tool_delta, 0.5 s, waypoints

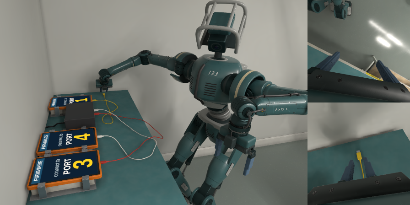R -340 616 1559, -18 77 61, 96 0 28, 29. L 291 504 646, 0 100 0, 58 0 -81, 110. Base. Camera 666, 2 41 91, 100 -4 0

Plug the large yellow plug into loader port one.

R497501549501500498500 L500500500500500500500 B499500500
